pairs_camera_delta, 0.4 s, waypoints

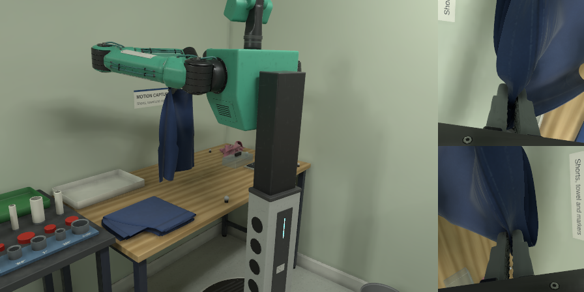R -145 -294 1733, -53 63 57, -58 -76 31, 5. L -232 -272 1632, -49 61 62, 58 76 -29, 9. Base. Camera 702, 3 -96 -27

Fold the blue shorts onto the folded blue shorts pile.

R: position x=+0 y=+0 z=+0 grip=-5 | L: position x=+0 y=+0 z=+0 rotation rx=+0.1 ry=+0.0 rz=+0.1 grip=-3 | base forward=+0 left=+0 turn_left=+0.0
